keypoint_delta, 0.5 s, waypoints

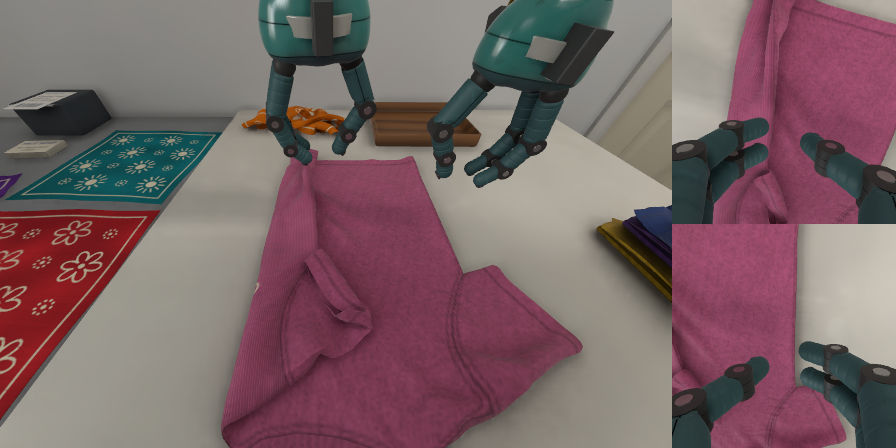R 146 148 240, -13 99 5, 99 12 7, 24, tips 0 -21 145, 12 20 147, -12 21 146. L -17 135 268, -1 99 11, 98 -1 19, 25, tips 0 22 145, 12 -20 146, -12 -20 147. Base. Head 0 45. Camera 1049, 0 71 71, 100 0 0

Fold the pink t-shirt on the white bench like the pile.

R497501568521505500513498497t500499500i500500500m500499500 L547503416506500485517502478t500499500i500499500m500500500 E500500
